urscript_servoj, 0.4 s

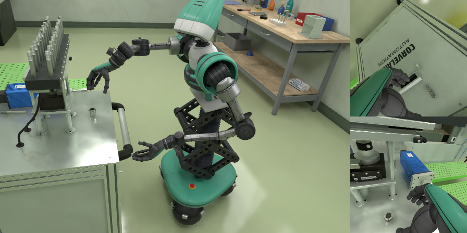R joints 100 4 -73 80 -138 93 -68, 617 115 460, 23 40 -89, 82 -57 -4, 68, tips 15 6 124, 21 88 125, 4 89 125, -12 89 122, -28 91 109. L joints -23 23 -12 116 116 20 81, 447 237 168, 95 -1 31, -31 1 95, 78, tips 15 0 125, 21 -93 125, 4 -94 125, -12 -94 122, -28 -95 107. Torso joints 167. Camera 602 1276 1041, -26 -81 -53, -96 26 8
servoj([1.7368, 0.0633, -1.2724, 1.3948, -2.4099, 1.6252, -1.1857]) # right
rq_move(75) # right
set_thumb([0.015, 0.006, 0.124]) # right
set_index([0.021, 0.088, 0.125]) # right
set_middle([0.004, 0.089, 0.125]) # right
set_ring([-0.012, 0.089, 0.122]) # right
set_little([-0.028, 0.091, 0.109]) # right
servoj([-0.4040, 0.4090, -0.2139, 2.0285, 2.0285, 0.3523, 1.4155]) # left
rq_move(48) # left
set_thumb([0.015, 0.000, 0.125]) # left
set_index([0.021, -0.093, 0.125]) # left
set_middle([0.004, -0.094, 0.125]) # left
set_ring([-0.012, -0.094, 0.122]) # left
set_little([-0.028, -0.095, 0.107]) # left
set_torso([0.167])

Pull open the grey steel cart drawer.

servoj([1.8519, -0.0998, -1.4408, 1.1237, -2.2823, 1.5764, -1.2273]) # right
rq_move(76) # right
set_thumb([0.015, 0.005, 0.124]) # right
set_ring([-0.012, 0.088, 0.122]) # right
servoj([-0.2443, 0.4601, -0.3374, 1.9185, 2.2287, 0.4435, 1.2896]) # left
set_thumb([0.015, -0.001, 0.125]) # left
set_index([0.021, -0.094, 0.125]) # left
set_middle([0.004, -0.093, 0.125]) # left
